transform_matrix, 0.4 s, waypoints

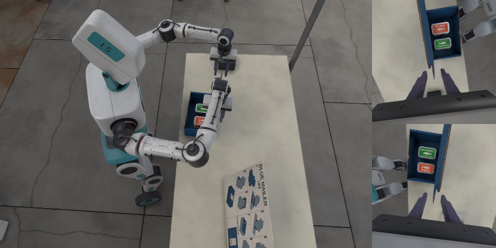R 471 -164 1062, -1 0 -100, 91 -41 -1, 45. L 589 100 1063, -1 1 -100, -91 41 1, 45. Base. Camera 194 -774 2208, 10 47 -87, 96 -26 -3
right matrix: 0.407 0.913 -0.014 0.471 0.914 -0.407 0.004 -0.164 -0.002 -0.014 -1.000 1.062; gripper: 0.045
left matrix: -0.406 -0.914 -0.010 0.589 -0.914 0.406 0.006 0.100 -0.002 0.012 -1.000 1.063; gripper: 0.045
base: 0.000 0.000 0.000

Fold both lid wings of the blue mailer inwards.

right matrix: 0.438 0.898 -0.051 0.475 0.899 -0.438 0.019 -0.166 -0.006 -0.054 -0.999 1.008
left matrix: -0.414 -0.909 -0.050 0.594 -0.910 0.414 0.026 0.097 -0.003 0.056 -0.998 1.008
